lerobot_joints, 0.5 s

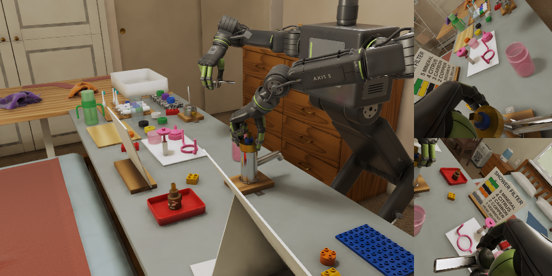R joints 92 76 -73 133 -99 72 -144, 395 -234 222, 1 0 -100, 92 40 1, 30, tips 15 23 124, 23 68 125, 6 68 125, -10 43 56, -22 42 50. L joints 109 47 -116 106 112 -40 -22, 464 117 136, 0 0 -100, -36 93 0, 45, tips 15 -17 124, 24 -77 125, 6 -76 125, -10 -42 56, -22 -42 51. Torso joints 378. Base. Camera 975 949 546, -39 -84 -37, -90 43 -4
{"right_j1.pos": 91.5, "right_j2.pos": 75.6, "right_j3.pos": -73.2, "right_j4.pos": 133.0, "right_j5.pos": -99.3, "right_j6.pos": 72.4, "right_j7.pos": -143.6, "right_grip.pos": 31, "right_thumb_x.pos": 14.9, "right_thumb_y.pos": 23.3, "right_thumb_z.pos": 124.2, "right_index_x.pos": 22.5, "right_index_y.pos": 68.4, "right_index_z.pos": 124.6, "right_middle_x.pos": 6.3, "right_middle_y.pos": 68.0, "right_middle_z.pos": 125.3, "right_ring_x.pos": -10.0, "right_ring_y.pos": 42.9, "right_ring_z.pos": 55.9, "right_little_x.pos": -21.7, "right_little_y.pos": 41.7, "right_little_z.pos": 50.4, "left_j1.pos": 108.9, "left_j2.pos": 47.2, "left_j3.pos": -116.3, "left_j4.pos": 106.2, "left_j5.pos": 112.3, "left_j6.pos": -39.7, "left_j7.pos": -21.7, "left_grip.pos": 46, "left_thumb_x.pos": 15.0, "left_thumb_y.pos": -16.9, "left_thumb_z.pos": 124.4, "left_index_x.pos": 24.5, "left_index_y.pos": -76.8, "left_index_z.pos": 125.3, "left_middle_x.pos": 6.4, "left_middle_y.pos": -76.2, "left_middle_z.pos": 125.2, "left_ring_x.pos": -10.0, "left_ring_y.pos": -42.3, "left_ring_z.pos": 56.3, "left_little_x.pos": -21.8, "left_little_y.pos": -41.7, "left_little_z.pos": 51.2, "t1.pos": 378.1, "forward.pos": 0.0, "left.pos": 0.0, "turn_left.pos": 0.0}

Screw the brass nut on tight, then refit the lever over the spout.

{"right_j1.pos": 91.5, "right_j2.pos": 75.7, "right_j3.pos": -73.3, "right_j4.pos": 133.2, "right_j5.pos": -99.4, "right_j6.pos": 72.3, "right_j7.pos": -143.6, "right_grip.pos": 16, "right_thumb_x.pos": 17.1, "right_thumb_y.pos": 51.3, "right_thumb_z.pos": 115.1, "right_index_x.pos": 20.8, "right_index_y.pos": 54.2, "right_index_z.pos": 120.6, "right_middle_x.pos": 6.3, "right_middle_y.pos": 54.4, "right_middle_z.pos": 119.7, "right_ring_x.pos": -10.1, "right_ring_y.pos": 43.2, "right_ring_z.pos": 55.8, "right_little_x.pos": -21.1, "right_little_y.pos": 40.9, "right_little_z.pos": 51.0, "left_j1.pos": 95.9, "left_j2.pos": 35.6, "left_j3.pos": -101.1, "left_j4.pos": 81.2, "left_j5.pos": 132.8, "left_j6.pos": -76.8, "left_j7.pos": -83.3, "left_grip.pos": 31, "left_thumb_x.pos": 19.3, "left_thumb_y.pos": -61.3, "left_thumb_z.pos": 108.2, "left_index_x.pos": 21.4, "left_index_y.pos": -51.9, "left_index_z.pos": 119.3, "left_middle_x.pos": 5.6, "left_middle_y.pos": -53.2, "left_middle_z.pos": 118.0, "left_ring_x.pos": -10.5, "left_ring_y.pos": -41.9, "left_ring_z.pos": 56.8, "left_little_x.pos": -21.2, "left_little_y.pos": -40.9, "left_little_z.pos": 51.8, "t1.pos": 379.0, "forward.pos": 0.0, "left.pos": 0.0, "turn_left.pos": 0.0}
